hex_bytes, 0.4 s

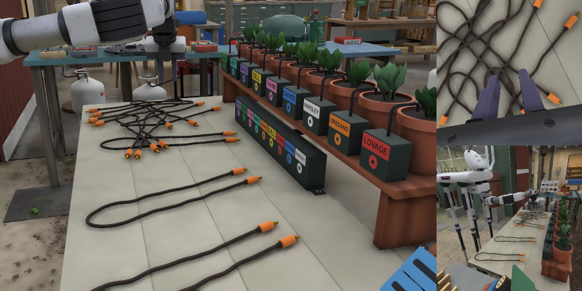R -150 256 1247, 0 93 38, 100 1 -1, 26. Base. Camera 388, 0 36 93, 100 0 0

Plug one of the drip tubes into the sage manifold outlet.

8C5A829DC561937D60C25800800800
